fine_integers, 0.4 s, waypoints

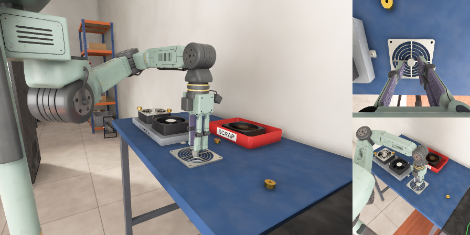R 522 -189 46, 0 0 -100, -25 -97 0, 33. Base. Camera 95 -542 255, 68 70 -24, 72 -69 1
52190,-18908,4580,31152,-3875,-2,3278,0,0,0

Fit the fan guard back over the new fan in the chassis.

52094,-18837,2502,31173,-4014,-101,3278,-3,18,0
